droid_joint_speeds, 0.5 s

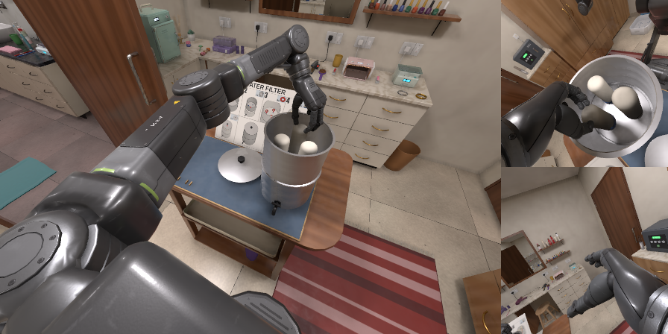R joints 13 50 70 139 -98 91 -104, 282 -369 1372, 75 60 -30, 67 -67 32, 96, tips 15 -12 123, 21 106 124, 4 106 125, -13 107 122, -28 104 102. L joints 91 18 -77 36 116 -98 -86, 572 169 1110, 0 0 -100, 33 94 0, 31, tips 14 -23 124, 24 -69 125, 6 -69 126, -10 -41 66, -21 -39 60. Torso joints 379. Base. Head 30 48. Camera 60 70 1471, 58 32 -75, 50 -87 2

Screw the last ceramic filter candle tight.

[0.00, -0.02, 0.01, 0.00, 0.00, 0.00, -0.01, 0.00, 0.000, 0.000, 0.000, 0.000, 0.000, 0.000, 0.000, 0.000, 0.000, 0.000, 0.000, 0.000, 0.000, 0.000, 0.000, -0.01, 0.47, -0.07, 0.89, -0.13, 0.76, 1.24, 0.72, 0.000, 0.003, 0.002, 0.000, 0.000, 0.000, 0.000, -0.003, 0.000, 0.000, 0.000, 0.000, 0.000, 0.000, 0.000, 0.003, 0.000, 0.000, 0.002, 0.00, 0.00]
